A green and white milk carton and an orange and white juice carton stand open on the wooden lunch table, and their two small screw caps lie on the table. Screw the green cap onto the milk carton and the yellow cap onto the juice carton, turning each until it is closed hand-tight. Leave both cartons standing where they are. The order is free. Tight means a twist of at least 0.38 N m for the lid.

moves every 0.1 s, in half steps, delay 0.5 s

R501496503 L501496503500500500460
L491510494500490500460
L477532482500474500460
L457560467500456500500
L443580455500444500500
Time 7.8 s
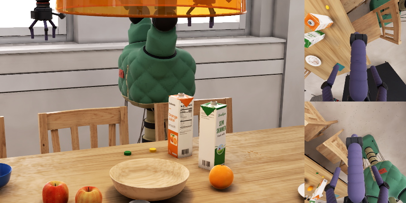C514 R371576847500600500464500593102e422485913 L550551755500600500464500593102e523462833

L434590449500436500460
L431594446498432499461
L431594446497430501500
L431594446497428501500
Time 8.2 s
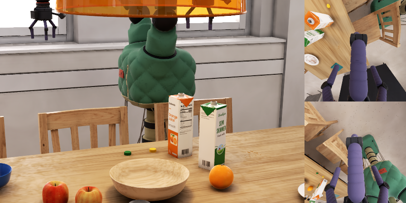C514 R371575847500600500464500593102e422485913 L548554753500600500456500590102e523462832

L431594446497428501500
L431596446498430499500
L430596443498430499500
L430596443497430501500
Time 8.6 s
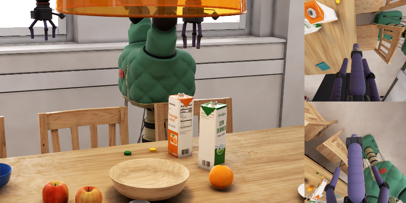C514 R371576847500600500464500593102e422485913 L537570744501600501426500567046e526467822

L431596446497428501500
L431596446497430501500
L432596444498430499500
L432596444498430499500
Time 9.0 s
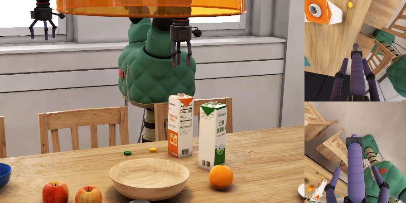C514 R371575847500600500464500593102e422485913 L525587734501600501405500531046e526475808

L439598443497428501500
L445600443497426501500
L463606442497426501500
L480610442499428502500
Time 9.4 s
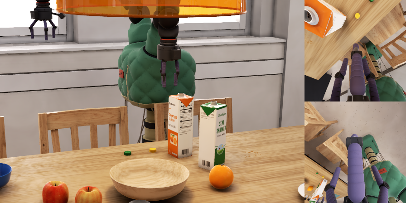C514 R371575847500600500464500593102e422485913 L514602725500600500400500495046e522486793

L498614447497434501500
L507616455498446499500
L510606470498462499500
L509586484498478499500
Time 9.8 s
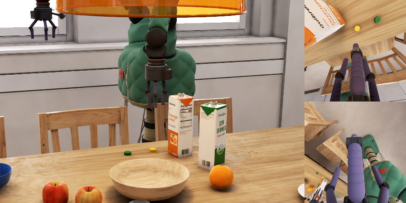C514 R371576847500600500464500593102e422485913 L502622714500600500414501449046e516501780

L507556494
L504526500
hold
hold
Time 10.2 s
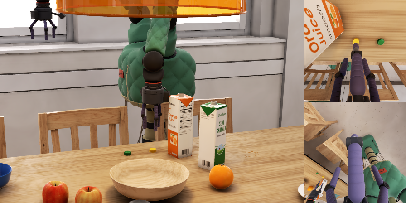C514 R371575847500600500464500593102e422485913 L500642705500600501438501422046e513520770

hold
hold
hold
L503494503
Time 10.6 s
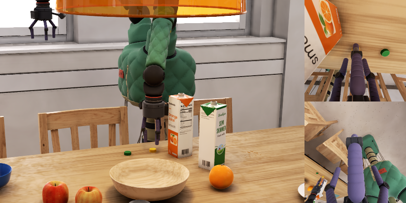C514 R371575847500600500464500593102e422485913 L501652703500600500443500418046e513531767

L502492505
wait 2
L501496503
hold
L501498503
L499516502
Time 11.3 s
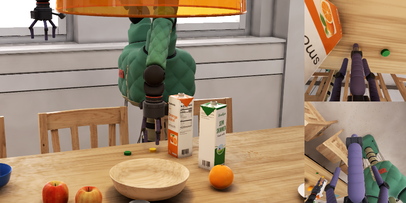C514 R371575847500600500464500593102e422485913 L501652703500600500443500418046e513531767

L497538501
L497552503
L497548501
L499530502
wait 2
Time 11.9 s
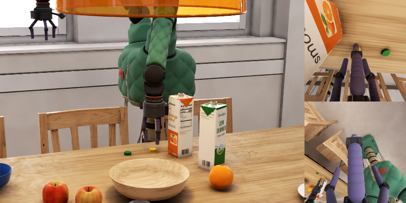C514 R371575847500600500464500593102e422485913 L501652704500600500443500418046e513531767

L501500503500500500460
L501500503500500500460
L501500503500500500460
hold
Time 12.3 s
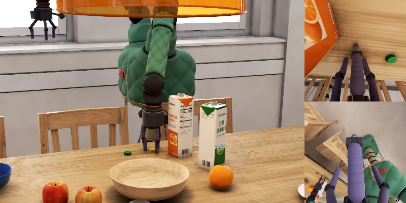C514 R371576847500600500464500593102e422485913 L501661704500600500443500418046e512539766

hold
L501500503500500500460
hold
hold
hold
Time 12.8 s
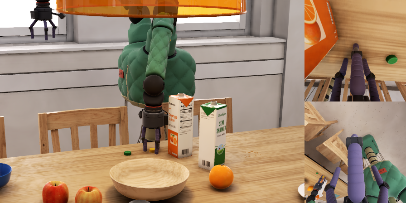C514 R371575847500600500464500593102e422485913 L501661704500600500443500418046e512539766

hold
L503476503
L503448503
L501408503
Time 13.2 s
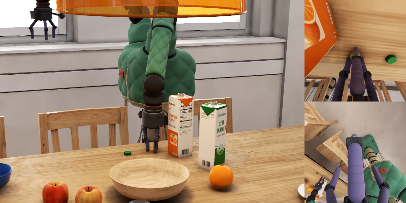C514 R371575847500600500464500593102e422485913 L501661703500600500443500418026e512539766

L499380502
L498366504
L501364503
L503364503502496501500
L506366507502488501500
L516376519502458501500
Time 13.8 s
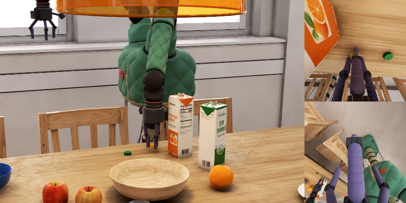C514 R371575847500600500464500593102e422485913 L501655703500600500443500418026e513533767

L528390533500422500500
L541408543500394500500
L546420545500380500500
L551432538502376501500
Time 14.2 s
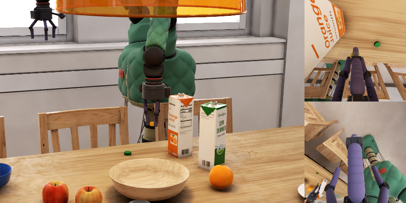C514 R371576847500600500464500593102e422485913 L501632704500600499443499418026e514517772

L553440528502374501500
L560450507502372501500
R501498503 L566460486500376500500
L578474458501390498500
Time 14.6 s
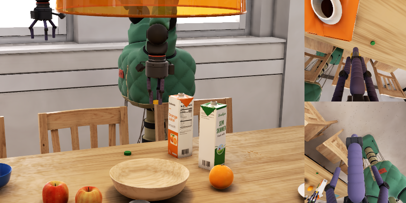C514 R371575847500600500464500593102e422485913 L504613708500600499477499403026e517502780

L581484440500410500500
L571492438500442500500
L553496448500470500500
L533498468
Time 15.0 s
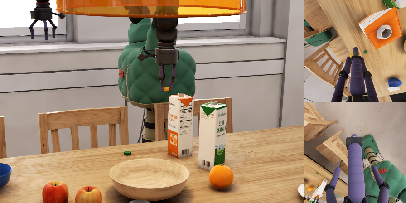C514 R371575847500600500464500593102e422485913 L513603712500600500549500413026e521494786

L517498485
L506496496498500499500
L502496501
hold
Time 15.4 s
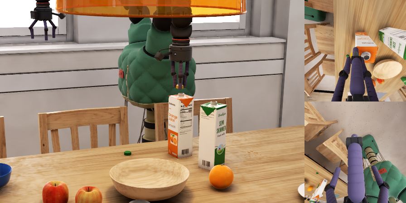C514 R371576847500600500464500593102e422485913 L526600704500600500588501453026e525499782

hold
hold
hold
hold
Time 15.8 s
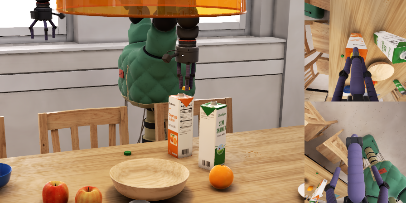C514 R371576847500600500464500593102e422485913 L530600699500600500590500457026e526503779

L503496503
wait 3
L494498498500490500500
L490500494500482500500
L484502491500474500500
L483502489500472500500
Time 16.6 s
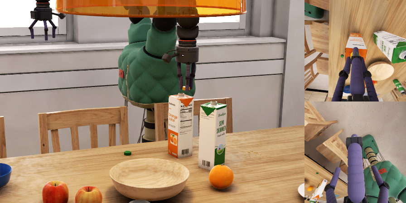C514 R371576847500600500464500593102e422485913 L530600699500600500590500457026e526503779

L483500489500472500500
L485500489498474499500
L491500494
L496504500
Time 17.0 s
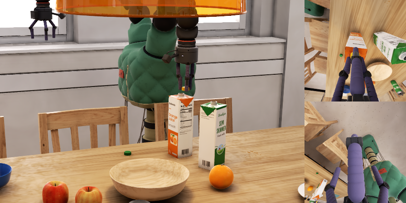C514 R371576847500600500464500593102e422485913 L529600698500600500593500463026e526503778

L501508503499498502500
L501510503
L501510503
L501508503
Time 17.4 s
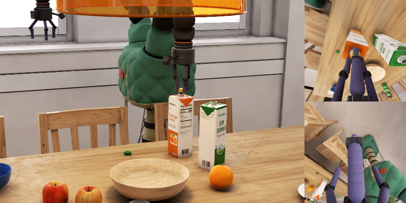C514 R371576847500600500464500593102e422485913 L526601696500600500598500478026e524505777

hold
L500508504
hold
hold
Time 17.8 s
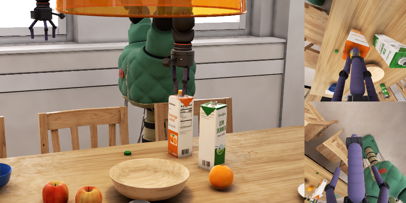C514 R371576847500600500464500593102e422485913 L526603695500600500598500480026e524506776

L500500504
L500494504
L498492504
L498490504
hold
L500494504
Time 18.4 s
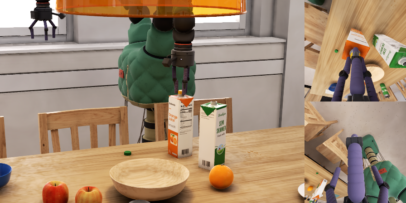C514 R371576847500600500464500593102e422485913 L526603695499600499598501480026e524507776

L500500504
L501506503
L501508503
L501508503
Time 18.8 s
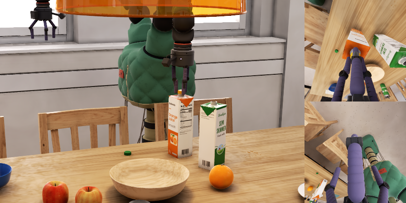C514 R371576847500600500464500593102e422485913 L526602695500600500598500480026e524506776

L501506503
hold
hold
hold
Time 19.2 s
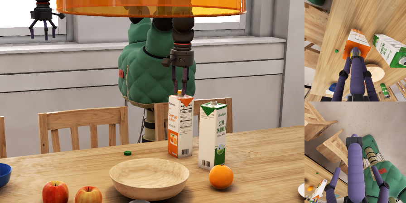C514 R371576847500600500464500593102e422485913 L526603695500600500598500480026e524506776

L501502503500544500500
L503502503500590500500
L503502503500628500500
L503502503500638500500
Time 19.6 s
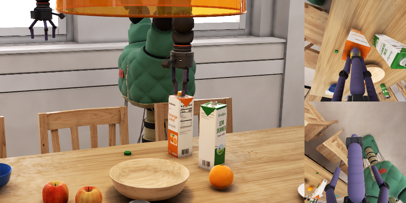C514 R371576847500600500464500593102e422485913 L526604696500600500598500480026e524507776

L504502502500640500500
L504502502500640500500
L502502501500640500500
L501504503500640500500
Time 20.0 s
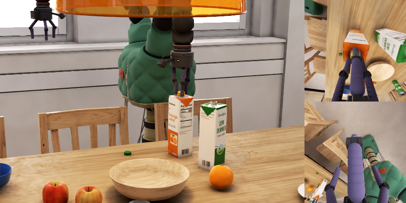C514 R371576847500600500464500593102e422485913 L526604696500600500588500452026e524507776

L501506503500640500500
L500510504502642501500
L500514504502642501500
L500518504502642501500
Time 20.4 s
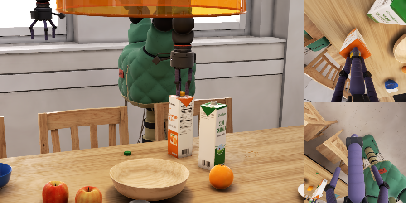C514 R371576847500600500464500593102e422485913 L526604695500600500525500403026e524507776

L500522504502640501500
L500526506502640501500
L500528506504640502500
L499532508504642502500
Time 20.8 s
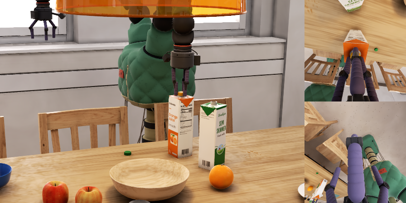C514 R371576847500600500464500593102e422485913 L526604695500600500446500416026e524507775

L499536508504642502500
L498540510504642502500
L498540510504640502500
L498540510504632502500
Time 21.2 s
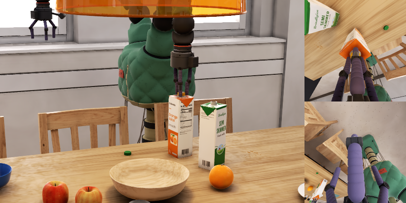C514 R371576848500600500464500593102e422485913 L526604695500600500402500483026e524508775

L499540508504596502500
hold
hold
hold
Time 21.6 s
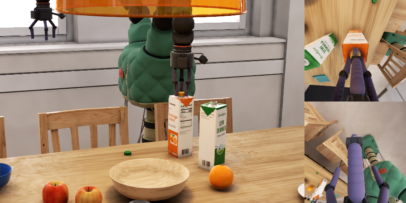C514 R371576848500600500464500593102e422485912 L526604695500600500420500561026e524508775

hold
L500540511506528500500
L499540513506554500500
L498540514506572500500
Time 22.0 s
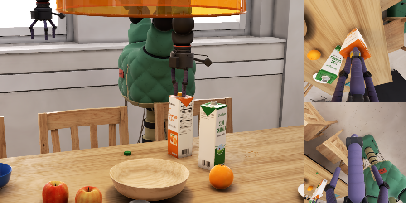C514 R371576848500600500464500593102e422485912 L526605695500600500460500592026e524508775

L498540514506578502500
L498540514507580503500
L498540514507578503500
L498540514506558500500
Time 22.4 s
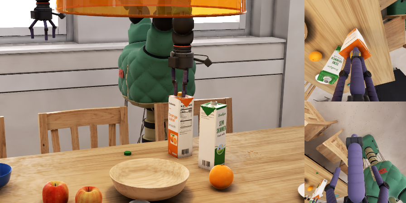C514 R371576848500600500464500593102e422485912 L526605695500600500468500595026e524508774

hold
L500540515
hold
hold
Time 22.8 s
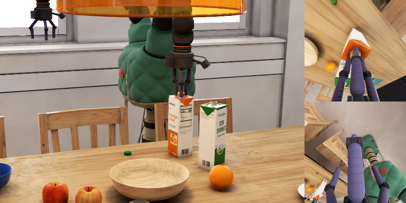C514 R371576848500600500464500593102e422485912 L526605695500600500510500599026e524508775

L499530513504504500500
L501518509502502501500
L500508506
L500498504500498500500
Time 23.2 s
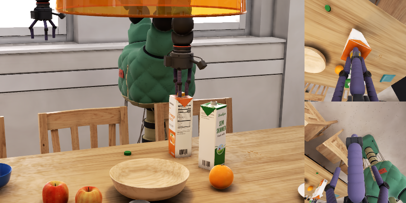C514 R371576848500600500464500593102e422485912 L526605695500600500528500596026e524508775

L500496504500488500500
L500496504498476499500
L500494504500470500500
L500494504500470500516
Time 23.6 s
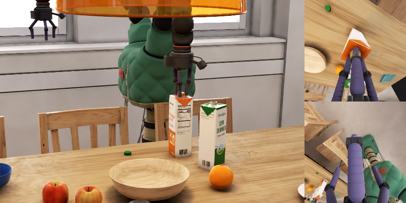C514 R371576847500600500464500593102e422485913 L526605695500600500528500596026e524508775

L501494503500480500500
L501494503
hold
hold
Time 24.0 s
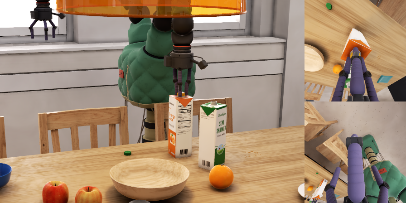C514 R371576847500600500464500593102e422485913 L525605695500600500520500598026e524507775

hold
L501492503500500500540
L501472503500500500540
L504444500498496499540
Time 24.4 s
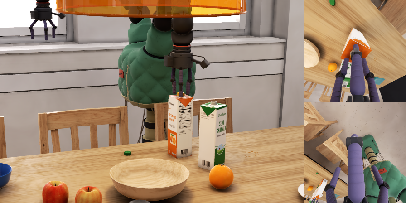C514 R371576847500600500464500593102e422485913 L525604695500600500509500600042e524507775

L518420483490480492536
L535416462481460484500
L556440437468436474500
L569474420455418468500
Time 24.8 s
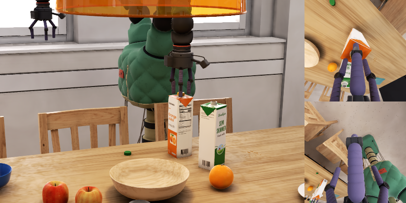C514 R371576847500600500464500593102e422485913 L525604696500600500509500600057e524507776

L574510414445412471500
L569534416437412474500
L561542425438424481500
L550542441443438485500
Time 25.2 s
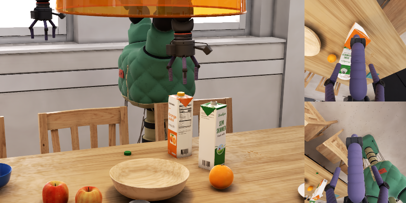C514 R371576847500600500464500593102e422485913 L529592692506600494495506600099e524502778

L536530461458456492500
L519516480474476494500
L509504493
L502500501
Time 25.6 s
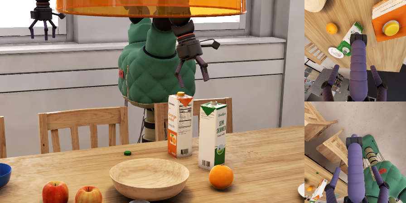C514 R371576847500600500464500593102e422485913 L541594677531591474451539578101e523506776

hold
hold
hold
L513518495
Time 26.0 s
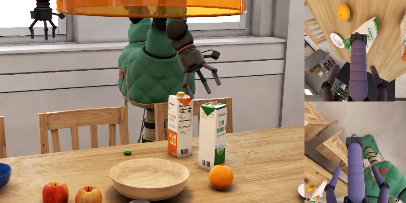C514 R371576847500600500464500593102e422485913 L546599670543582463437557553101e521513773

L524538484500498500500
L534558475
L535562473
L531556476
L527544481498500499473
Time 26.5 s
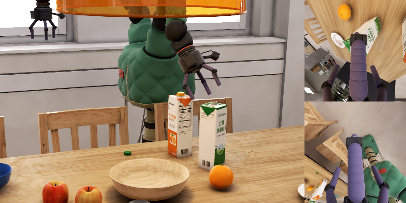C514 R371576847500600500464500593102e422485913 L547600670544582463438557553101e521514773

L518526488
L510512496
hold
hold
